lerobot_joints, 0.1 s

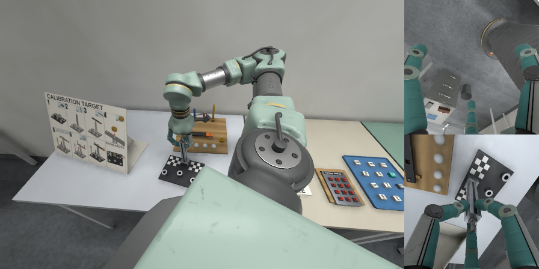R joints 91 80 -99 134 -125 99 101, 326 -357 167, 1 3 -100, -22 98 3, 16, tips 0 -13 146, 12 7 146, -18 10 146. L joints 124 56 -87 117 -111 138 -76, 360 274 430, 0 0 -100, 0 -100 0, 142, tips 0 82 147, 71 -41 147, -71 -41 147. Torso joints 413. Base. Head -59 48. Camera 65 -68 646, 34 -57 -75, -86 -52 0
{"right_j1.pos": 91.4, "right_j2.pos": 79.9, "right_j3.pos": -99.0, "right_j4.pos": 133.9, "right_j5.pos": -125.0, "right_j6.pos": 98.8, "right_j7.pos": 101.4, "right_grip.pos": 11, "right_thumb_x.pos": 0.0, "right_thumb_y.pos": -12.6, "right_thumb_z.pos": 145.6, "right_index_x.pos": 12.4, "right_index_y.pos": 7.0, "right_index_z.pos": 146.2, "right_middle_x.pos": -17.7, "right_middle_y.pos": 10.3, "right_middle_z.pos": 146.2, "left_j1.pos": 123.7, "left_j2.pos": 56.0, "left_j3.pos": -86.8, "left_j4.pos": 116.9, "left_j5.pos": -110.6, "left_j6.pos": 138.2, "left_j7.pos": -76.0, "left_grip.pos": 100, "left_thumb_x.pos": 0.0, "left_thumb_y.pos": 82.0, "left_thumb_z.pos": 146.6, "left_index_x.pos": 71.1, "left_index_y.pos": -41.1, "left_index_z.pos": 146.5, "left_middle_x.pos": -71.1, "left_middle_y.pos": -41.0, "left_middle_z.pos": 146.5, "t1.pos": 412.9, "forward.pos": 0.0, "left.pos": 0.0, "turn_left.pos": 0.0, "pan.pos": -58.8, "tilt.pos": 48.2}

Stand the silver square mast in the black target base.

{"right_j1.pos": 90.1, "right_j2.pos": 79.6, "right_j3.pos": -99.5, "right_j4.pos": 133.7, "right_j5.pos": -125.7, "right_j6.pos": 97.3, "right_j7.pos": 102.2, "right_grip.pos": 1, "right_thumb_x.pos": 0.0, "right_thumb_y.pos": -3.8, "right_thumb_z.pos": 141.1, "right_index_x.pos": -6.5, "right_index_y.pos": 1.9, "right_index_z.pos": 136.2, "right_middle_x.pos": 1.3, "right_middle_y.pos": 3.4, "right_middle_z.pos": 136.2, "left_j1.pos": 123.7, "left_j2.pos": 56.0, "left_j3.pos": -86.8, "left_j4.pos": 116.9, "left_j5.pos": -110.6, "left_j6.pos": 138.2, "left_j7.pos": -76.0, "left_grip.pos": 100, "left_thumb_x.pos": 0.0, "left_thumb_y.pos": 82.0, "left_thumb_z.pos": 146.6, "left_index_x.pos": 71.1, "left_index_y.pos": -41.0, "left_index_z.pos": 146.5, "left_middle_x.pos": -71.1, "left_middle_y.pos": -41.0, "left_middle_z.pos": 146.5, "t1.pos": 412.9, "forward.pos": 0.0, "left.pos": 0.0, "turn_left.pos": 0.0, "pan.pos": -58.8, "tilt.pos": 48.2}
